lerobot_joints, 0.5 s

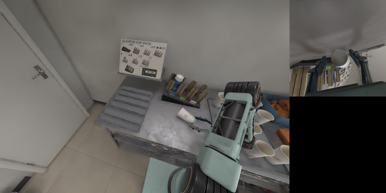R joints 17 70 -34 106 90 95 8, 461 -103 888, 44 78 -46, -87 49 0, 88. Torso joints 434. Base. Head 17 47. Camera -3 158 1570, 65 20 -73, 29 -96 0
{"j1.pos": 17.2, "j2.pos": 69.9, "j3.pos": -34.2, "j4.pos": 105.6, "j5.pos": 89.9, "j6.pos": 94.8, "j7.pos": 7.6, "grip.pos": 64, "t1.pos": 434.1, "forward.pos": 0.0, "left.pos": 0.0, "turn_left.pos": 0.0, "pan.pos": 17.0, "tilt.pos": 46.9}

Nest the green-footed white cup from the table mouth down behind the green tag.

{"j1.pos": 17.1, "j2.pos": 69.7, "j3.pos": -34.3, "j4.pos": 105.8, "j5.pos": 89.9, "j6.pos": 94.7, "j7.pos": 7.6, "grip.pos": 36, "t1.pos": 434.1, "forward.pos": 0.1, "left.pos": 0.0, "turn_left.pos": 0.0, "pan.pos": 17.0, "tilt.pos": 46.9}
